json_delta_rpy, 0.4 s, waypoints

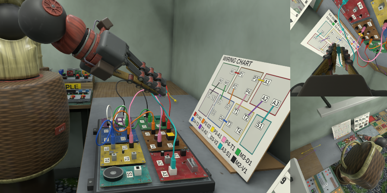R 590 -158 1035, 62 58 -52, -77 34 -53, 13. Base. Camera 711 -701 1160, -25 93 -26, 96 26 1

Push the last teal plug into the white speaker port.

{"arm": {"position": {"x": -25.8, "y": -47.4, "z": -19.1}, "rotation": {"roll": 15.0, "pitch": 14.8, "yaw": -21.4}, "grip": 0.00}}
